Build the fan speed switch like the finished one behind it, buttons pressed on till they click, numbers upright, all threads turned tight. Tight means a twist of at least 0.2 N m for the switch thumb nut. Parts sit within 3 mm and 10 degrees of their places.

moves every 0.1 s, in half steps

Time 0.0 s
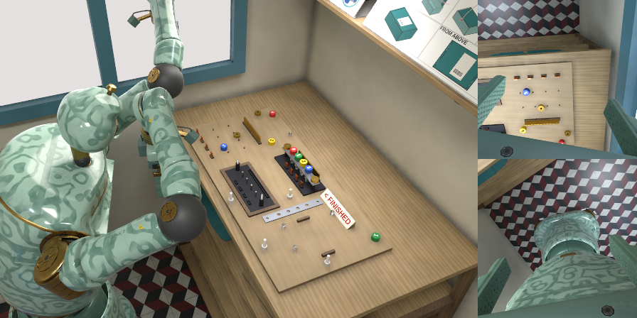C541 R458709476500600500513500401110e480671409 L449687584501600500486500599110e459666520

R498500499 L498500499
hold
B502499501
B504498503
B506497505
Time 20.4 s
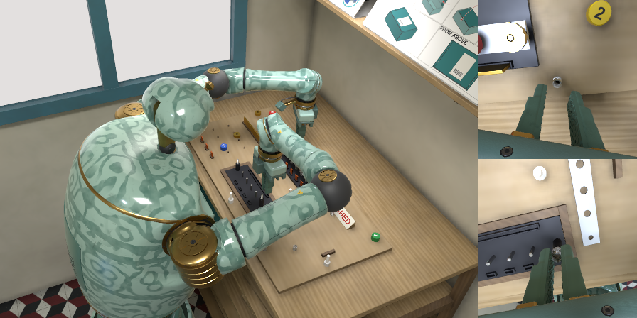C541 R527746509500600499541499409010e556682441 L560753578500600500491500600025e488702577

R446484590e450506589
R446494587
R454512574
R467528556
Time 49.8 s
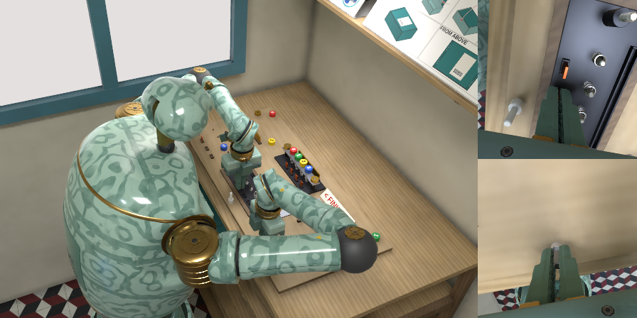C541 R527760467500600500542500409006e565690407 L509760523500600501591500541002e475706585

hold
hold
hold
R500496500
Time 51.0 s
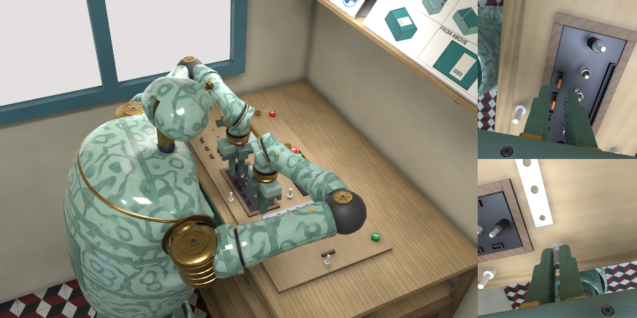C541 R524747490499600499542499409006e561683429 L505750531500600501591500541016e465699590

R491484596 L452486583
R490490593 L452490583500500500500
R492502582 L451494584
R493516562 L454496584500498500500
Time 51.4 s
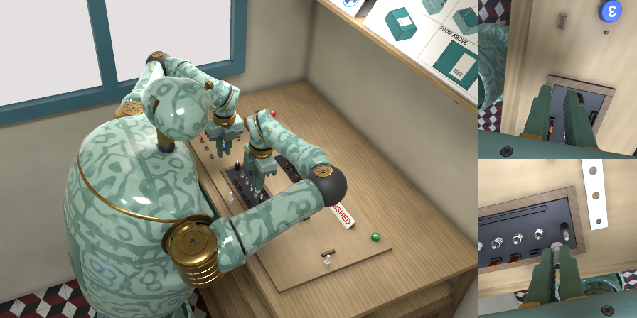C541 R522745510500600499542499409006e553682446 L495748549500600500591500541016e440699596

R496524536 L454498584
R500526510 L454502584
R501518498 L454504584
L454506581
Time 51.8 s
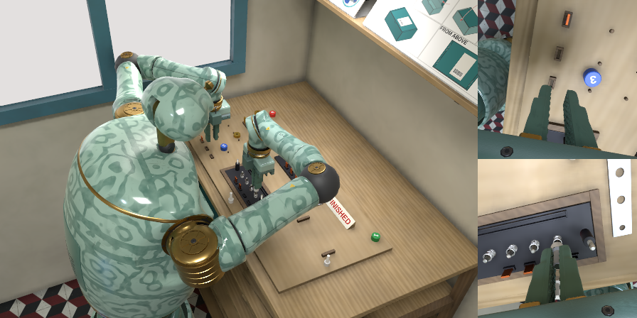C541 R521750515500600500542500409006e552685450 L484748568500600499591501541016e417699593

L460510571
L467514558501498498500
L477516541
L486516523
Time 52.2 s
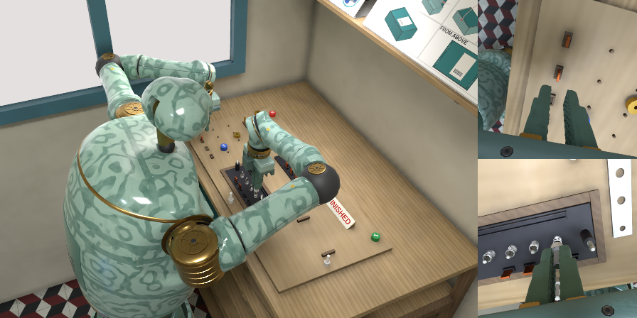C541 R521750515500600500542500409006e552685450 L477751581500600499591500542016e405698589

L495510509
hold
hold
L498498499
L498502499
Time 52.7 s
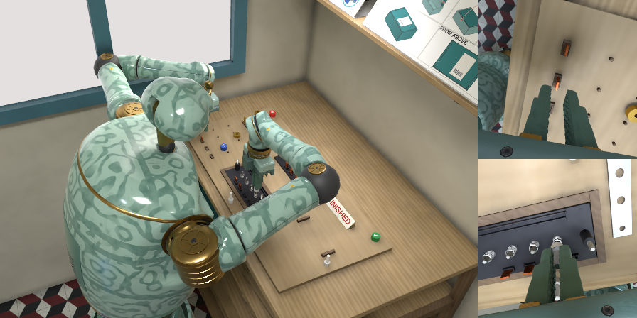C541 R522750515500600500542500409006e552685450 L476753582500600500591500542016e404698589

R498500499 L500518497
R498504499502500501500 L500534497502502501500
R498508499 L498534499
R500510500 L498528499500500500500
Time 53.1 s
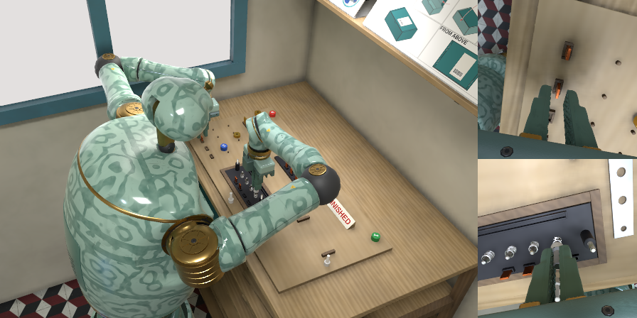C541 R521752515499600500542501409006e552686449 L476759582500600500591500541016e405698589

R500512500 L498518499
R500512500 L500510500
R498508499 L500504500
R498506499
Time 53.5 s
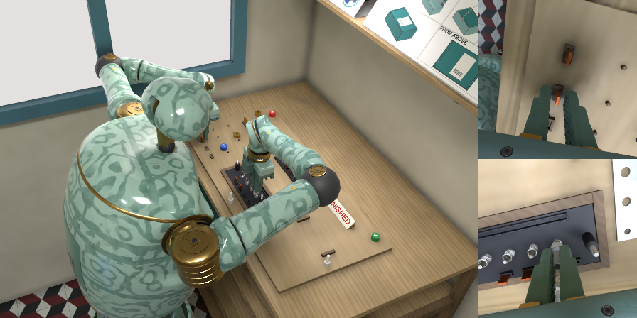C541 R521754515499600500542501409006e552688450 L476762582500600500591500542016e405698589

L498500499
hold
L500500500500500500484
hold
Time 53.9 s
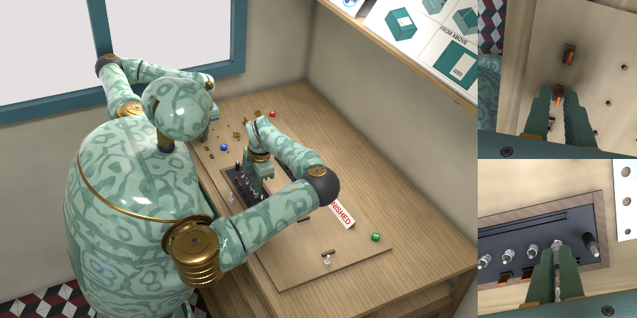C541 R521754515500600501542501409006e552688450 L476762582500600500591500542004e405698589

hold
hold
hold
hold
R498502499499500502510 L500480497
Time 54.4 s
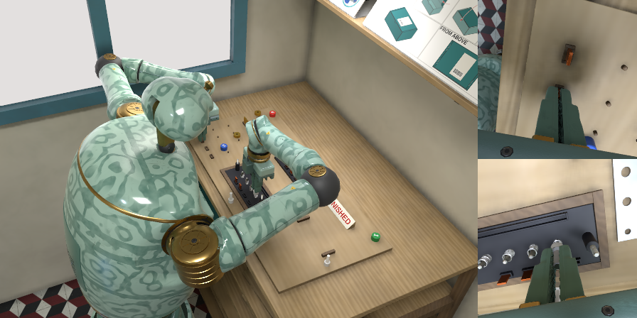C541 R521754515499600500542501409006e552688450 L476761582500600500591500542002e405698589

L505462491
L517460467
R501498498 L531468440
R501484498 L542474421
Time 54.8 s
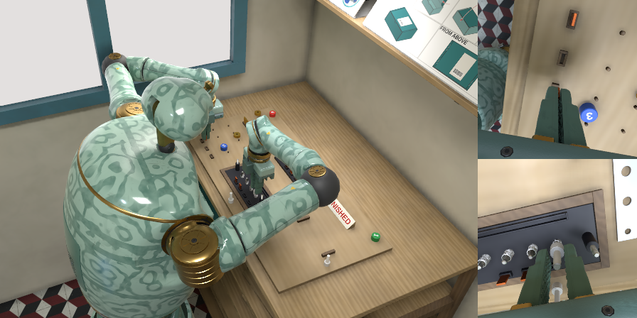C541 R521754515499600500542500409016e552688450 L481753573500600501591500542002e410699591

R501464498 L548480410
R505446494e503474487 L551484404
R512440482500500500504 L549486406e609500515
R531456456 L551490404499502502500
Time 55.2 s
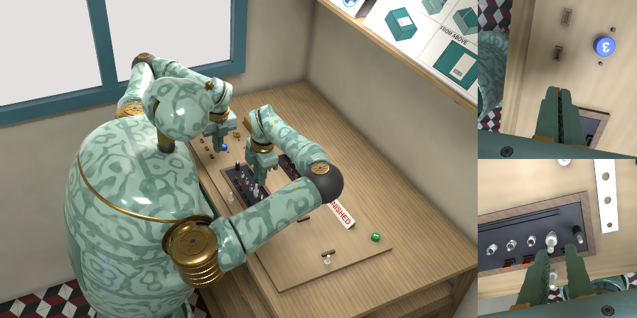C541 R524743512499600500542501409020e553682447 L492750553500600501591500541002e432700596

R550478433 L551492404
R559492422 L552494403
R559496422 L551496404
R557500422 L548500405
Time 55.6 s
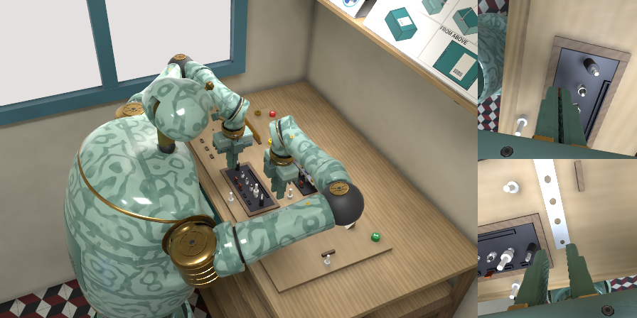C541 R537741495499600500542501409020e560680429 L504749531499600501591500541002e461699592

R558504421 L549504406
R559506422 L544512419
R558506424498500499500 L534520437
R557508422 L519526464
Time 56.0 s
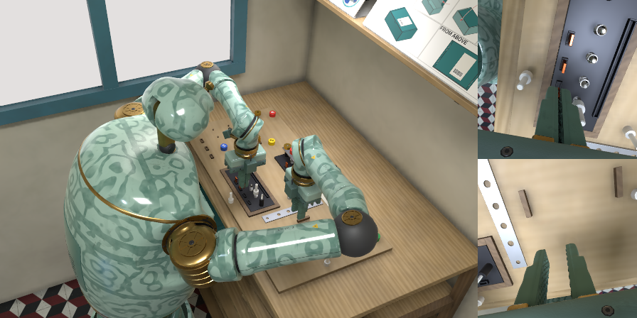C541 R550742478499600500542501409020e563680409 L512753515499600501591500541002e482699581

R558510421 L507528488498500499500
R558514424 L500518500
R556516427
R549520434
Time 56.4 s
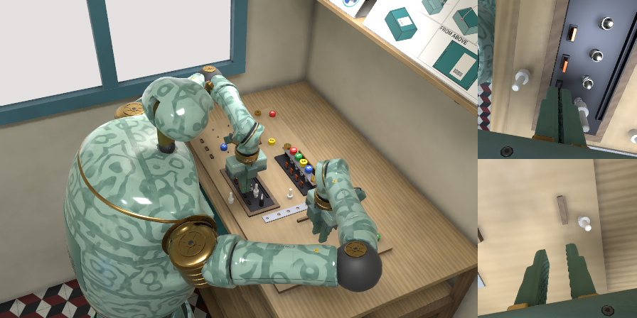C541 R563746461499600500542501409020e561682390 L513756515500600500591500541002e483702580

R538522448
R525522466
R512520482
R504512493
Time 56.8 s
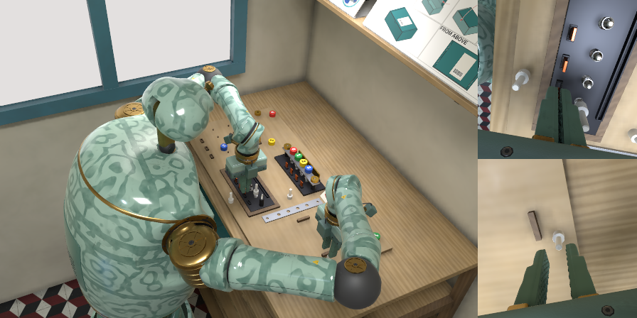C541 R568751454499600500542500409020e560684383 L513756515500600500591500541002e483702580

R501502498
hold
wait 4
R499498502
hold
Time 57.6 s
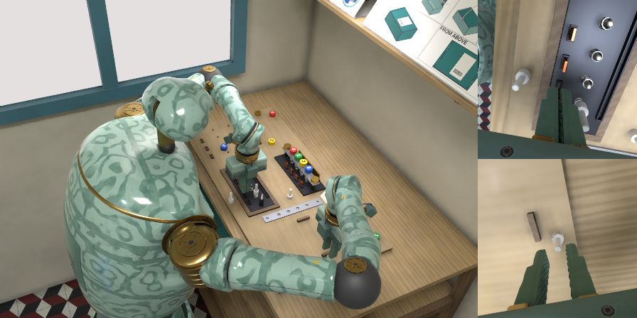C541 R568750455500600500542500409020e560684383 L513756515500600500591500541002e483702580

hold
hold
R500520497501500498500 L500506500496500486500
R501538498 L501512498493498474500
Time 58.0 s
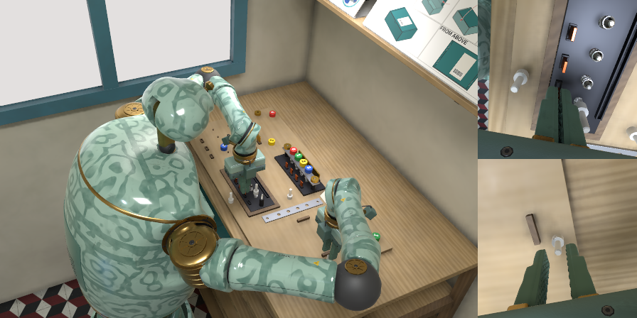C541 R569754454500600500542500409020e560685383 L513757515507600498591495541002e482703581

R500536500 L500512500493498474500
R500528500 L500508500494500479500e470534514
R498518499 L500504500496500489500
R498510499 L497504500
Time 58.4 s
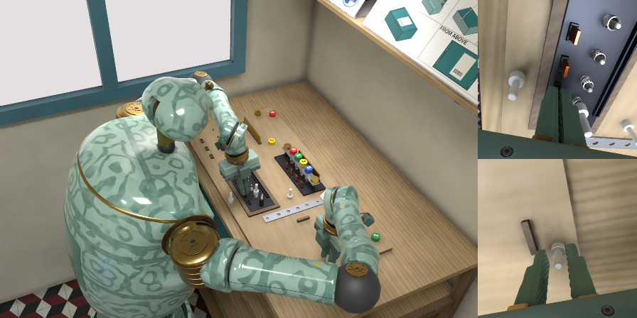C541 R569759455500600500542500409020e561689384 L513758515519598495590484542002e476709585

R498506499
R500502500500500500479 L496506499
R500500500 L493506499
hold
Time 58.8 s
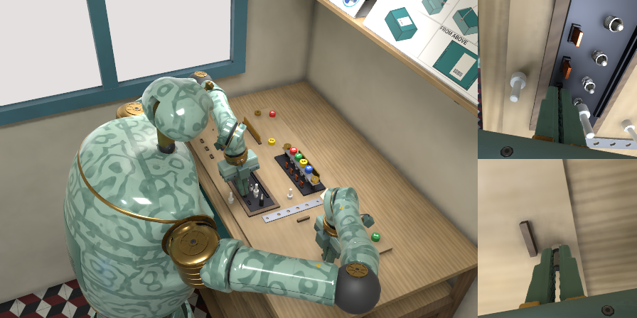C541 R569760455500600500542500409006e561689384 L513758515520598495590484542002e475710585

L495504503
L495504506500500503500
L497506503504500511500
L499506502508500522500
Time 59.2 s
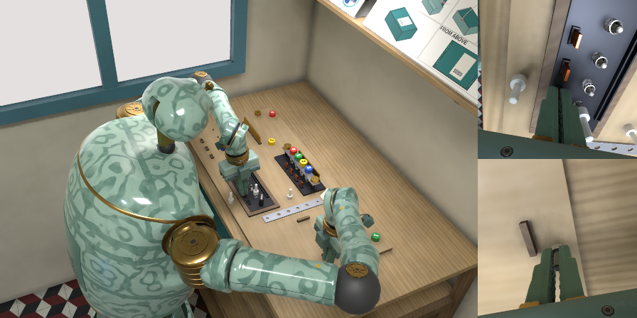C541 R569760454500600500542500409006e561689384 L512759515515599496590488541002e476709585

L502506501510500526500
L503504500509500523500
L501500498507500514500
hold
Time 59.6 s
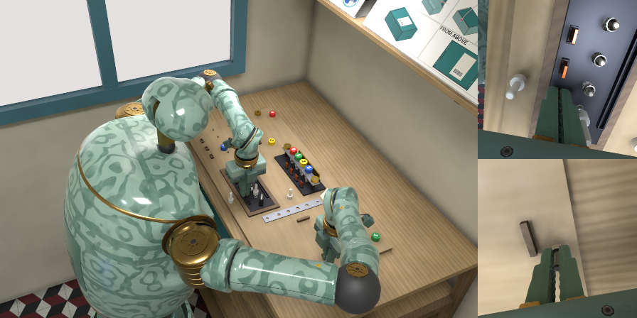C541 R569760455500600500542500409006e561689384 L513760515501600502591499541002e483705580

hold
hold
hold
hold
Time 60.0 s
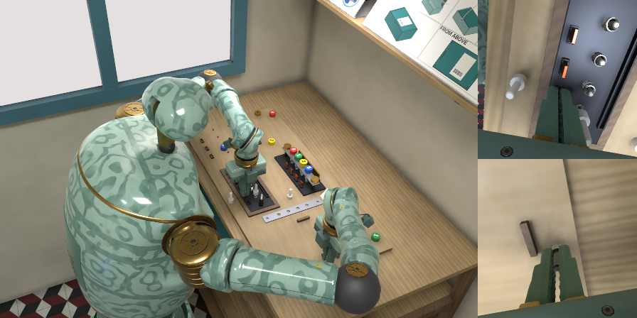C541 R569760455500600500542500409006e561689384 L513760515501600502591498541002e483705580

hold
hold
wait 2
R496482502 L500500500500500500511
R491466511
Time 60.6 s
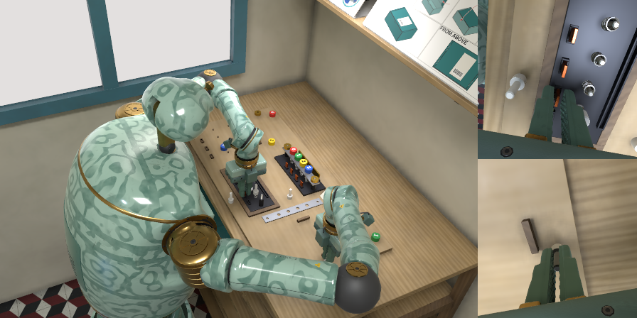C541 R568757455500600500542500409006e561689384 L513760515501600502591499541013e483705580

R476462532
R460466555 L498498499
R447470570 L497482500
R441470578 L499464502
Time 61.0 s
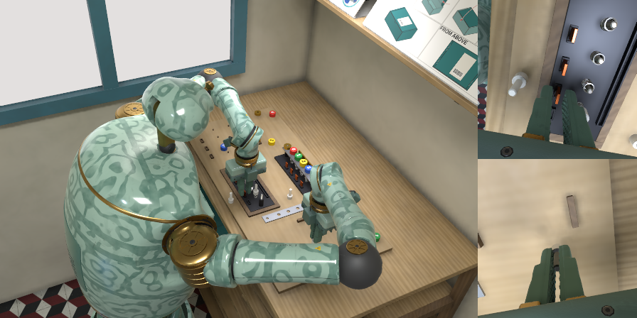C541 R559750468500600500542500409006e563685394 L513757515501600502591499541013e483704580

R438474581 L499444502
R438478581 L495432509500500500503
R437480583 L478446539
R437482585 L461470572
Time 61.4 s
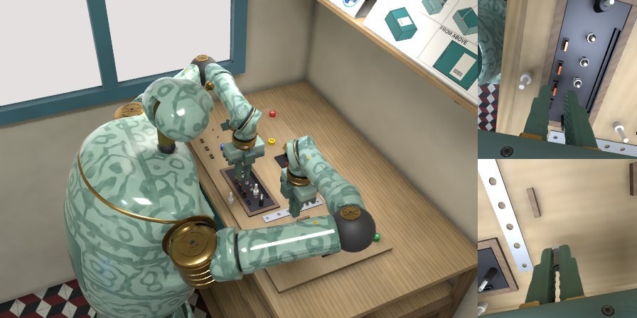C541 R545745486500600500542500409006e563682414 L510746521501600502591499541016e479694583

R436484587 L453486588497500500500e396508554
R437484583 L453494588e387514549
R438486581 L453498588e387514536
R438490581 L451500587
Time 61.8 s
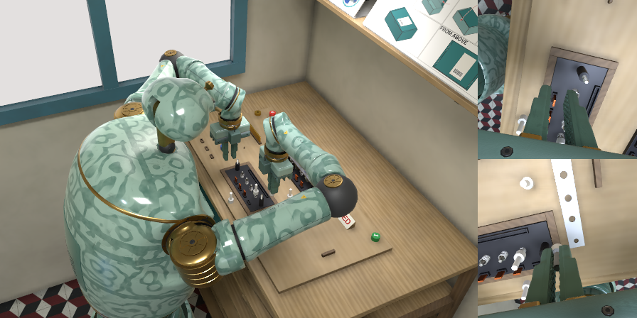C541 R531742505500600500542500409006e558680435 L499744541501600500591499541016e454696594

R438494584501500498500 L451504587
R440500582 L452506590
R453518563 L453506588
R470534540 L453506588
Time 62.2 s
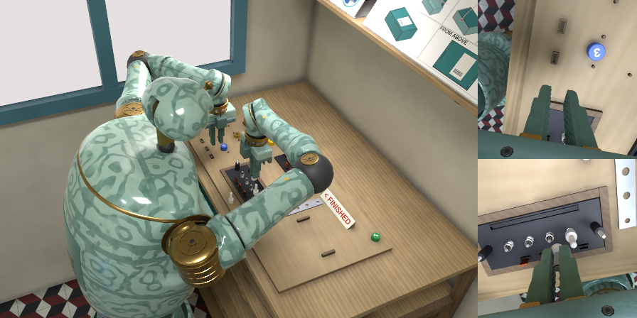C541 R519745521501600499542499409006e548681453 L489746561501600500591499541016e429698595

R488538518e492534522 L453508588
R497530503 L454510587
R500516497 L454512587
L453514585
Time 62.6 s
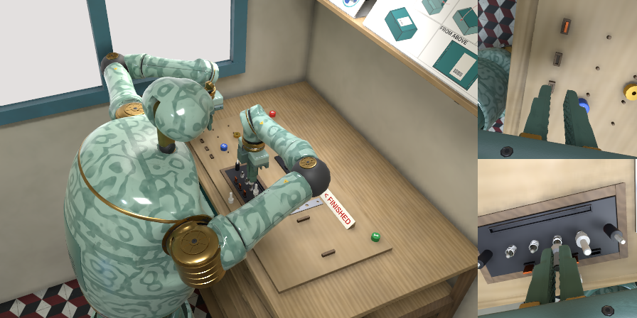C541 R518750522500600500542500409006e547687456 L478748580500600500591500541016e409698591

R500500500 L459516575500500500500
L467518561
L480518540
L488516524
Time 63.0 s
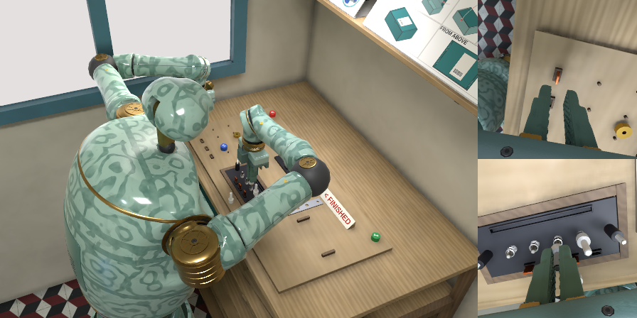C541 R518750522501600500542500409006e547687456 L472752592500600499591500541016e400697587

L494510511
hold
hold
hold
hold
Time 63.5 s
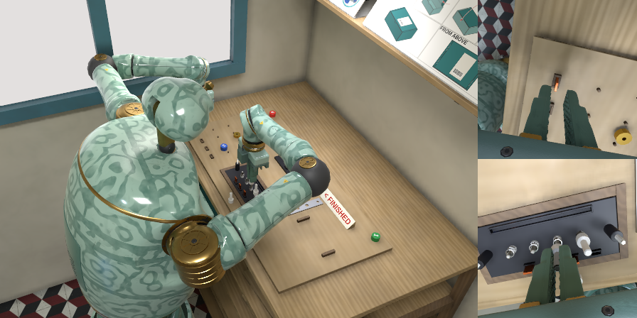C541 R518750522501600500542500409006e547687456 L472753593500600500591500541016e400697587

R498502499 L498516496501498498500
R500506497 L498534496
R501510498 L497534497
R500512500 L498526499
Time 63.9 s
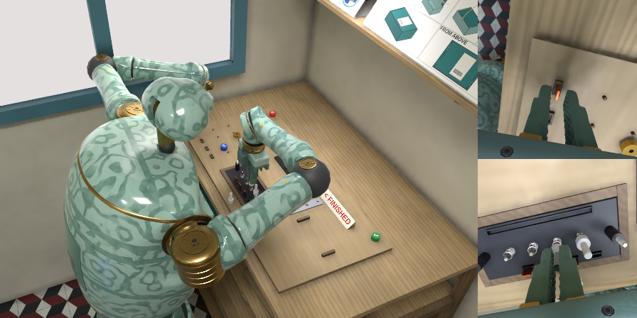C541 R518752522500600500542500409006e548688456 L471759592501600500591499542016e399697587

R498512499 L498516499
R498510499 L500510500
R500508500
R500506500 L501502498
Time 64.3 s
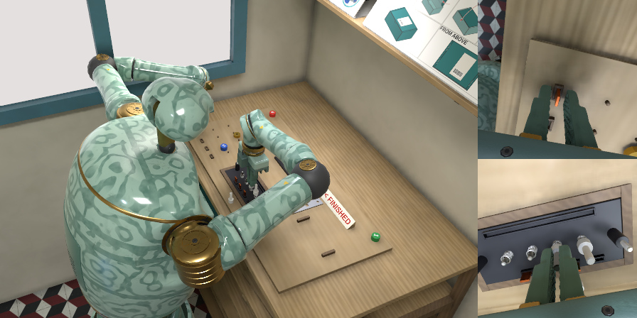C541 R518754522501600500542500409006e548689456 L472762592501600500591499542016e400697587

hold
L498498499
L498498499500498500484
hold
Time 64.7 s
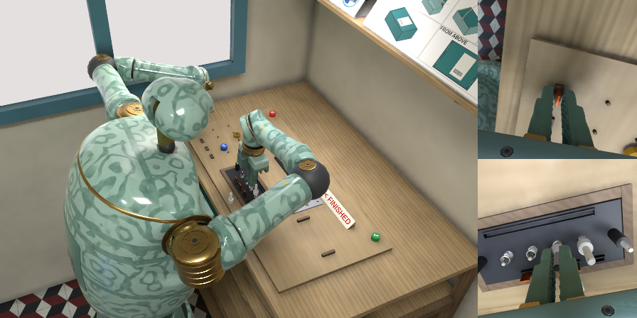C541 R518754522501600500542500409006e548689456 L472762592501600500590499543002e400697587

hold
hold
hold
hold
R498500499500500500510
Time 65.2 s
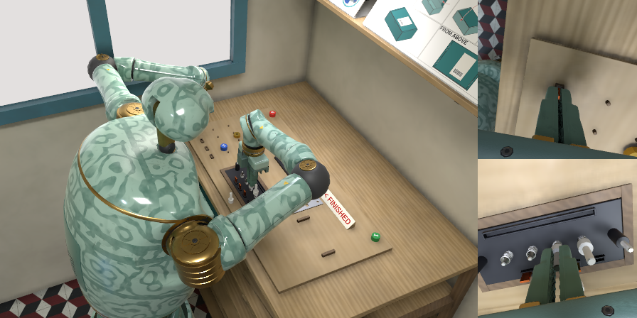C541 R518754522501600500542500409006e548689456 L472762592501600500590499543002e400697587

hold
hold
hold
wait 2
R500492500
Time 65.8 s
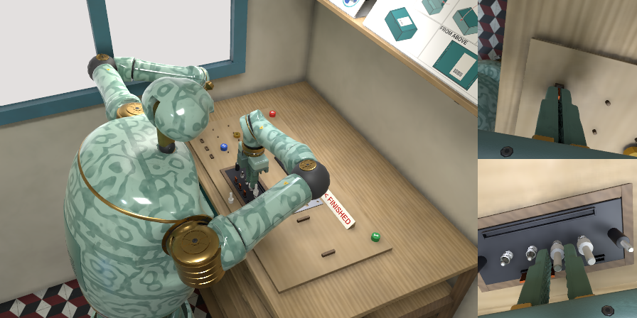C541 R518755522501600500542500409016e548689456 L472762592501600500590499543002e400697587

R500478500
R495464496
R489456491
R473466480500500500505
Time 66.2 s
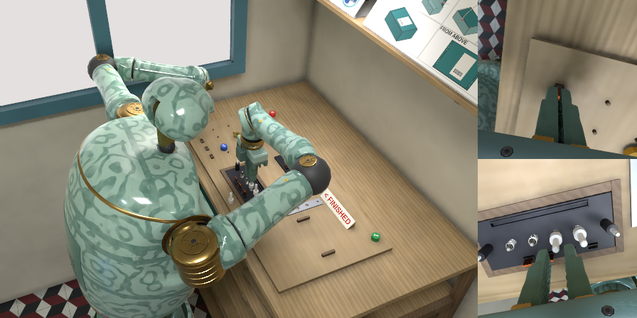C541 R516747521501600500542500409020e547685456 L472762592501600500590499543002e400697587

R453490466
R444506458
R450514464499500502500
R462518471
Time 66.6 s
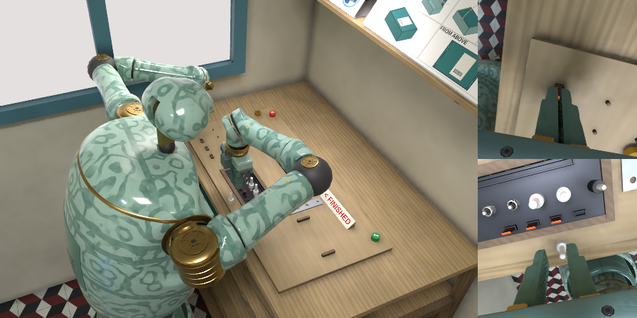C541 R505749513500600500542500409021e548685455 L472762592501600500590499543002e400697587

R476516482
R486510491
R494506495
R498502499
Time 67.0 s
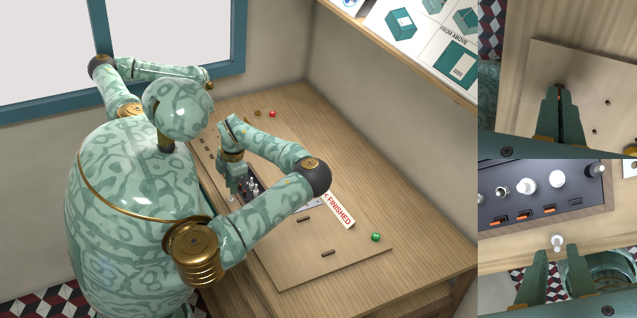C541 R503751511500600500542500409021e548686455 L472762592501600500590499543002e400697587

hold
hold
R498518499
R498536499500498500500
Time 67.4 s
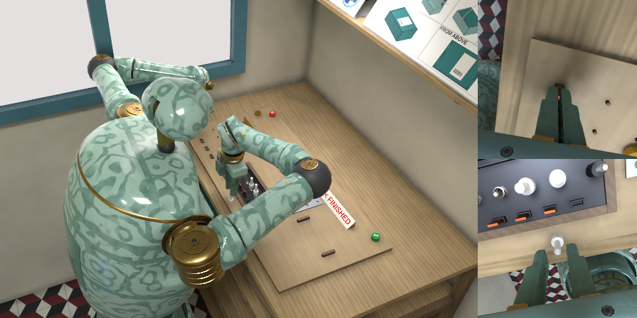C541 R503754511500600500542500409021e548687455 L472762592501600500590499543002e400697587

R500536500
R500528500e503524500
R498518499
R498510499
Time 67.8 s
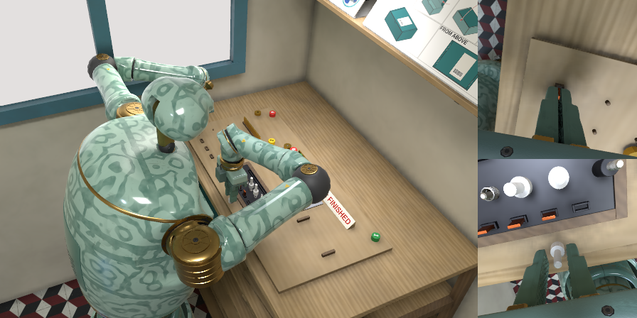C541 R503759511500600500543500410021e548692456 L472762592501600500590499543002e400697587

R500504500
R500502500
R500500500502500501479
hold
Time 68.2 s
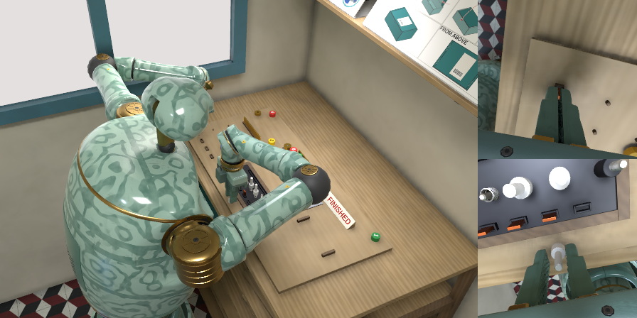C541 R503760511500600500543500410007e548693456 L472762592501600500590499543002e400697587

R500498497500500500500
hold
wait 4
R500498500
R500484503
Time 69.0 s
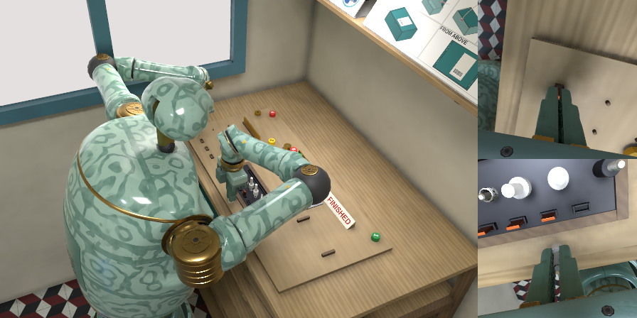C541 R503760511500600500543500410006e549692456 L472762592501600500590499543002e400697587

R503470505
R513460521
R525456539
R536458553
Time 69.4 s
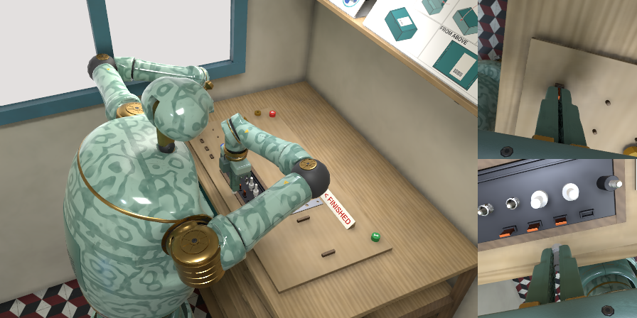C541 R506752516500600500543500410006e547687457 L472762592501600500590499543002e400697587

R541464563
R538480560
R531498547
R518514525
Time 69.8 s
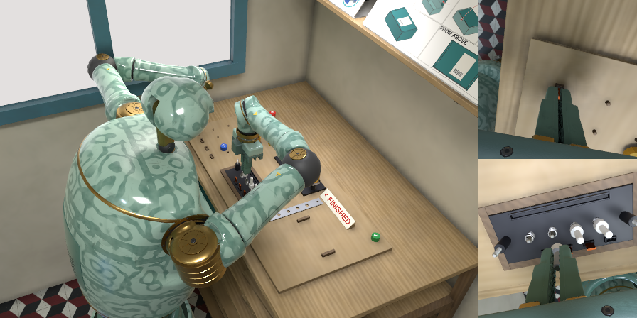C541 R514747528499600500543500410006e542685462 L472762592501600500590499543002e400697587

R506522508
R500514500
hold
hold
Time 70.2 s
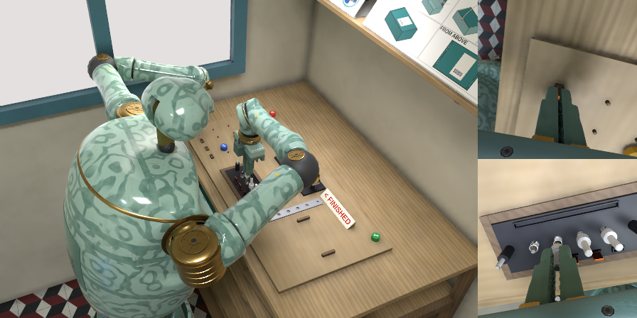C541 R515750530500600500543500410006e542687462 L472762592501600500590499543002e400697587

R497506497
R497512497
R498514499501500498500
R498512499
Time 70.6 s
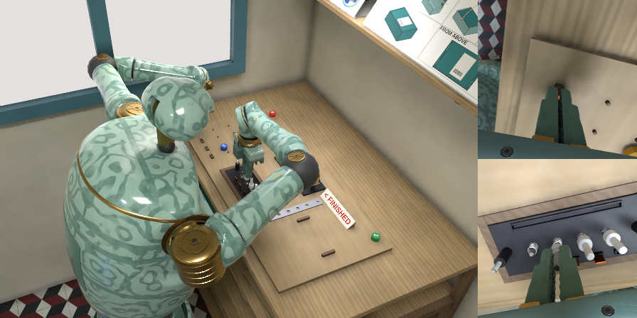C541 R515753529500600501543500410006e542688462 L472762592501600500590499543002e400697587

R498512499
R500510500
R500508500
R498506499
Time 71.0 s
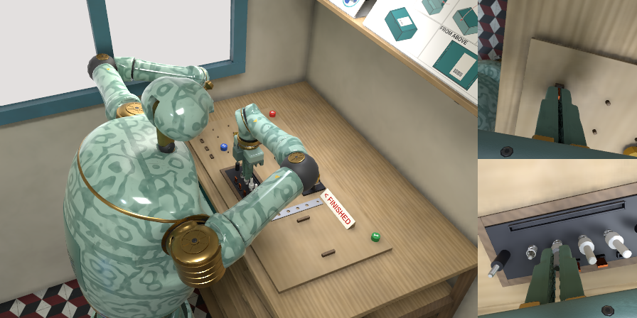C541 R515754529500600501543501410006e542689462 L472762592501600500590499543002e400697587

hold
hold
R500506500499500502510
hold
hold
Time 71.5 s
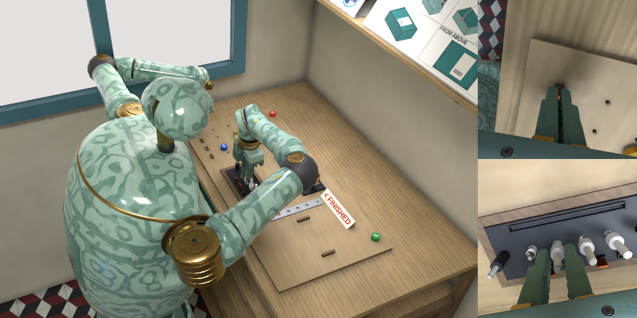C541 R515755529500600500543500410016e542690463 L472762592501600500590499543002e400697587

hold
hold
hold
R498488499
R498470499
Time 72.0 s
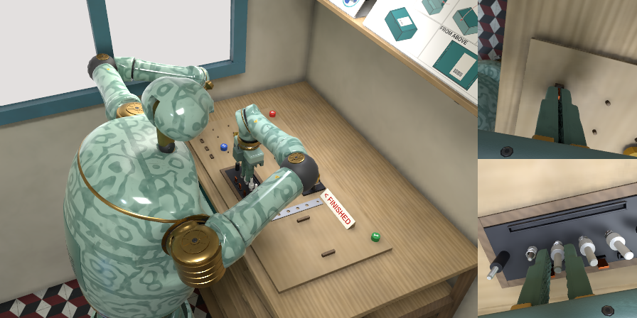C541 R514754529500600500543500410016e542689463 L472762592500600500590500543002e400697587

R505452497e504478493
R515438494
R540448483500502500504
R571474471
